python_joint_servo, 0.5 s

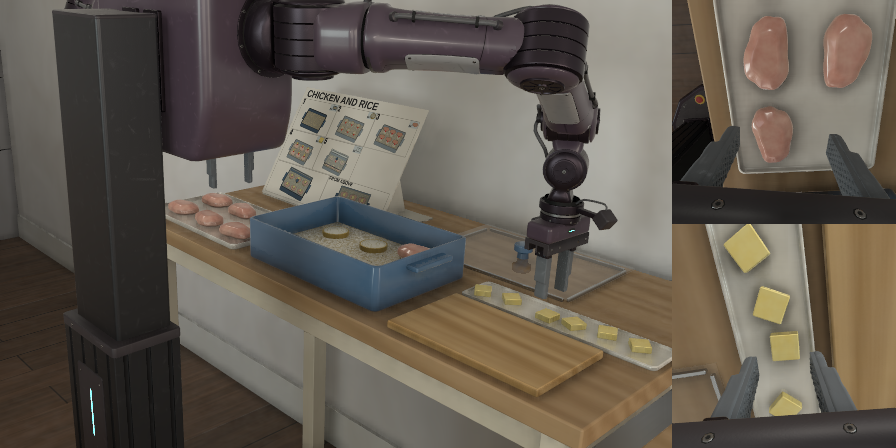R joints 92 62 -118 88 -63 2 31, 470 -393 62, 0 0 -100, -100 8 0, 44. L joints 111 81 -129 126 -72 -8 34, 338 330 118, 1 -1 -100, 99 -15 1, 76. Torso joints 856. Base. Camera -621 -1003 560, 66 68 -31, 73 -69 2
right.servo_j([1.611, 1.088, -2.067, 1.542, -1.107, 0.031, 0.537])
right.gripper.move(0.044)
left.servo_j([1.937, 1.409, -2.255, 2.197, -1.263, -0.142, 0.598])
left.gripper.move(0.076)
torso.move(0.856)
base.move(0.000, 0.000, 0.000)

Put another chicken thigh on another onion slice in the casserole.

right.servo_j([1.610, 1.085, -2.067, 1.538, -1.107, 0.032, 0.536])
left.servo_j([1.868, 1.591, -2.278, 2.058, -1.207, -0.196, 0.261])
